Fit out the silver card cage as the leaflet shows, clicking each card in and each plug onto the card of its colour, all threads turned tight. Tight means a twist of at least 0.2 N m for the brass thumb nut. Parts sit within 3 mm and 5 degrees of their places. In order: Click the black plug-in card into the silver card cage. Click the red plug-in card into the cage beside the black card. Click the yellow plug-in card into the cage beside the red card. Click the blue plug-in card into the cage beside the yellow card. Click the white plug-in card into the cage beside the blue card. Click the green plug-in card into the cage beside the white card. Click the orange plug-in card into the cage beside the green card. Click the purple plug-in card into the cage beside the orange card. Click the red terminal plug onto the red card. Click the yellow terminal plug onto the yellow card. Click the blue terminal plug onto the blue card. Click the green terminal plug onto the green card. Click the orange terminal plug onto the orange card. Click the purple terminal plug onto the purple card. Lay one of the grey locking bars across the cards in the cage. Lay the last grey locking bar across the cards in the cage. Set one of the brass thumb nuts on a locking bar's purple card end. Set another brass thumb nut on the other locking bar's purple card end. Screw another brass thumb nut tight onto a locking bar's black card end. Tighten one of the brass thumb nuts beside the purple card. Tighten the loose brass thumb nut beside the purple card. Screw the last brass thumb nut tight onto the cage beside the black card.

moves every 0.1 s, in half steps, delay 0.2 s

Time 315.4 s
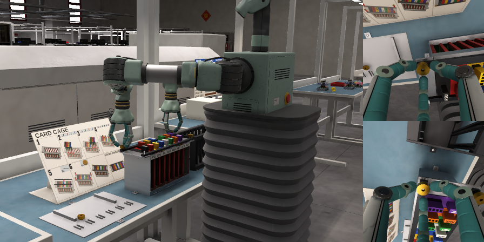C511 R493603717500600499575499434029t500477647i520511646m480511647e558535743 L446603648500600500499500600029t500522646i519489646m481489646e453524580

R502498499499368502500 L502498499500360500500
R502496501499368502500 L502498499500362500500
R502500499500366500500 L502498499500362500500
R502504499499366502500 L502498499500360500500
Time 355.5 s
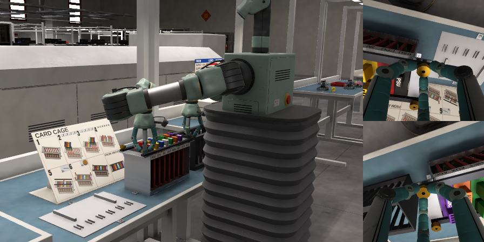C511 R517604700501600500403501474021t500482646i514508646m482510647e570561742 L470604631500600500510500400024t500519646i518490646m483490647e456548562

R502488499500366500500i502501500m498502500 L504498501500602500500t500499499i500501500m502501499
R502496499500366500500t500498500i504502500m500501500 L502498501500628500500t500492497i494504497m509504496
R502498499498366499500t500498500 L502498499500636500500t500486494i488507493m515508493
R502498501498366499500t500498500i503501500 L502498499500638500500t500482491i482510489m520510489
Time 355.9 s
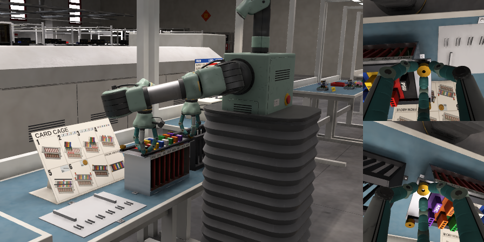C511 R517602700500600501444501417026t500480646i516510646m480512647e569551746 L470604631500600500467500406023t500520647i516491647m483491647e455544562

R502496499500366500500 L504496499500638500500t500484492i483511490
R502496499500366500500 L504496501500638500500m519508490
R504496499500366500500 L504496501500636500500e493460509
R504498501500366500500 L504496499500636500500i484512490
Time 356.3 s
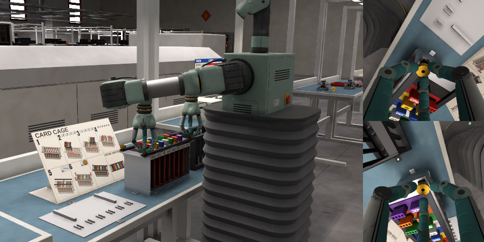C511 R517602700500600500526500403029t500478646i519511647m480512646e568543747 L470604631500600500406500465019t500517646i515490646m485493646e454537563

R504498501500366500500 L504496499500638500500
R502496501500366500500 L504496499500638500500
R501496498500366500500 L502496499500638500500
R502498499500366500500 L502496499502638501500
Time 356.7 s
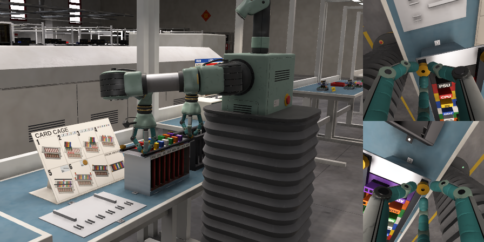C511 R517602700500600501594500466029t500478646i520511647m481512646e567535748 L470604631500600500419501559019t500517646i516491646m485492646e453531564

R502498499500366500500 L502496501502638501500
R502498499500368500500e494476498 L502496501500634500500
R502496499500370500500 L502496501500632500500
R502498499501370498500 L502496501500634500500
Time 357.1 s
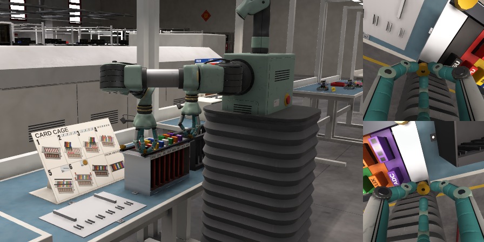C511 R517602700500600501587500549029t500478646i520511647m481512646e566528748 L470604631501600500493500600019t500517646i516491646m485492646e453525566

R502498501500368500500 L502496501502636501500e501464517
R502498501500368500500 L502496501502638501500
R502496501498368499500 L502496501502638501500
R504498499501366498500 L501496502500638500500
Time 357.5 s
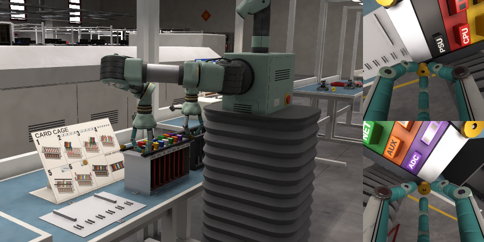C511 R517602700500600501532499595029t500478646i520511647m481512646e565523747 L470604631501600500563500578019t500517646i515491646m485492646e453518568

R502498501500366500500 L501496502499638502500
R502498501500366500500 L503496503502638501500
R502498501500366500500 L503496503502638501500i484513489m519507490
R504502501500366500500 L503496503500638500500
